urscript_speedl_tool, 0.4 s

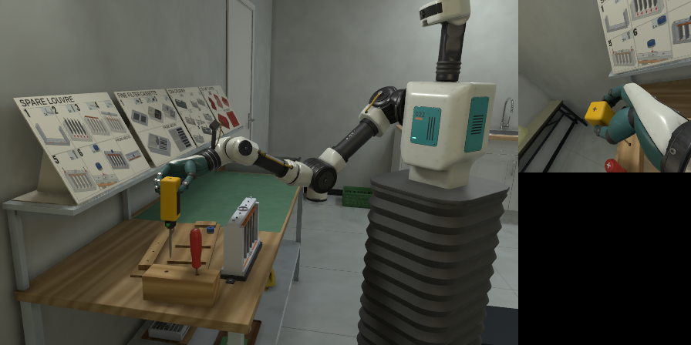R -218 283 980, -13 44 -89, -99 0 14, 36, tips 14 21 124, 24 72 125, 6 72 125, -10 41 59, -19 35 60. Base. Camera 580, 1 23 97, 100 -2 0

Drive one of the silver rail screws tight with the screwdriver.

speedl(in_tool([0.071, -0.148, -0.181, -0.05, 0.04, 0.04]), a=5)
rq_move(199)
set_thumb([0.000, 0.000, 0.000])
set_index([0.000, 0.000, 0.000])
set_middle([0.000, 0.000, 0.000])
set_ring([0.000, 0.000, 0.000])
set_little([0.000, 0.000, 0.000])
set_base([0.000, 0.000, 0.000])
